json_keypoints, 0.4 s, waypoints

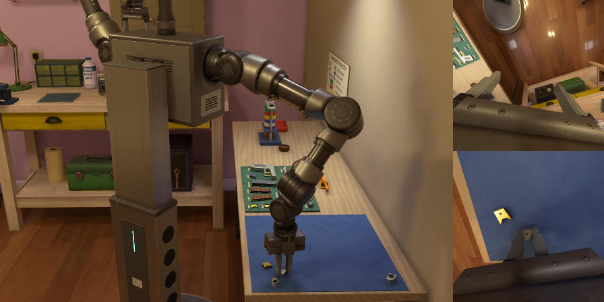R -89 -526 11, 0 0 -100, 72 -69 0, 18. L 366 429 578, 0 0 -100, 0 100 0, 110. Base. Camera -1204 -1049 863, 78 51 -36, 54 -84 0
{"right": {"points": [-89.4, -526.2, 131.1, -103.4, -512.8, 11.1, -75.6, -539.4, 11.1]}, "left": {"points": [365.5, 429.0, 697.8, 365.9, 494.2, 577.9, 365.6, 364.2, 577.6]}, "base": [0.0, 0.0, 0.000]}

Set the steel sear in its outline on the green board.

{"right": {"points": [-77.0, -526.1, 160.0, -88.2, -515.4, 40.0, -66.1, -536.8, 40.0]}, "left": {"points": [365.4, 429.0, 697.7, 365.9, 494.2, 577.9, 365.6, 364.2, 577.6]}}
